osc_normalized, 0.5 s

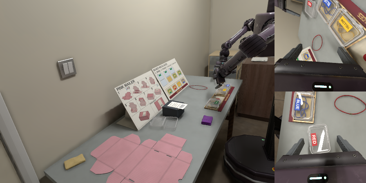R 323 -269 82, 15 48 -86, 99 -12 11, 102. L 374 28 123, 26 -74 -62, -21 58 -79, 110. Base. Camera 428 1452 605, 38 -85 -36, -92 -37 -11

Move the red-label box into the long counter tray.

[0.018, 0.017, -0.110, 0.000, 0.001, 0.056, -0.85, -0.180, -0.097, -0.003, 0.000, 0.000, 0.000, -0.99, 0.000, 0.000, 0.000]
